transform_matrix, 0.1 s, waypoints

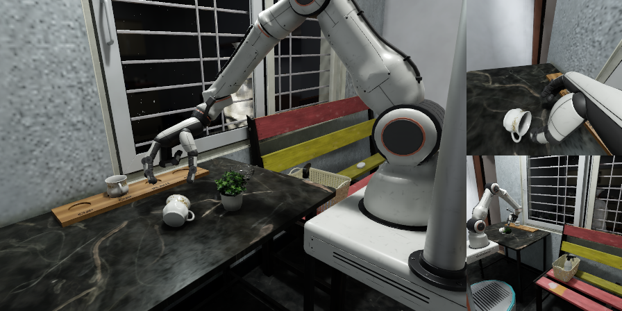R 592 270 410, -31 33 -89, 63 77 7, 88, tips 21 12 177, 34 122 178, 9 121 178, -14 58 94, -31 56 84. Base. Camera -154 637 716, 74 -60 -29, -64 -76 -6
matrix: -0.707 0.633 -0.314 0.592 0.542 0.771 0.333 0.270 0.453 0.065 -0.889 0.410; gripper: 0.088; thumb: 0.021 0.012 0.177; index: 0.034 0.122 0.178; middle: 0.009 0.121 0.178; ring: -0.014 0.058 0.094; little: -0.031 0.056 0.084
base: 0.000 0.000 0.000

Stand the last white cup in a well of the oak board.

matrix: -0.603 0.690 -0.401 0.572 0.564 0.724 0.397 0.261 0.564 0.013 -0.826 0.412; gripper: 0.089; thumb: 0.021 0.011 0.177; little: -0.030 0.056 0.084
base: 0.000 0.001 0.000
